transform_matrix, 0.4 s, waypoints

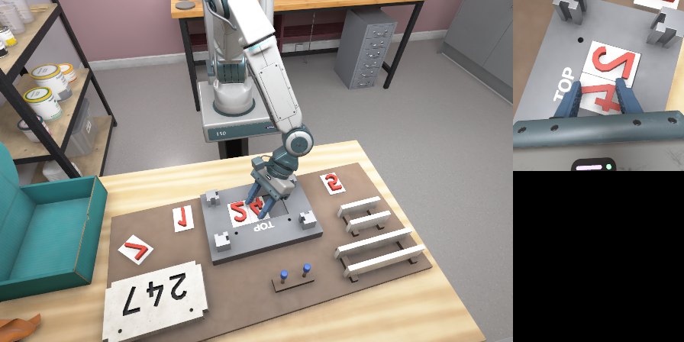R 540 -11 62, 25 -51 -82, -90 -44 0, 48. Base. Camera 953 -96 702, -64 13 -76, 20 98 0
matrix: 0.365 -0.897 0.248 0.540 -0.738 -0.441 -0.510 -0.011 0.567 0.003 -0.824 0.062; gripper: 0.048
base: 0.000 0.000 0.000

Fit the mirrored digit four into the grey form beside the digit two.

matrix: 0.361 -0.897 0.254 0.540 -0.741 -0.441 -0.507 -0.011 0.567 -0.005 -0.824 0.061; gripper: 0.063
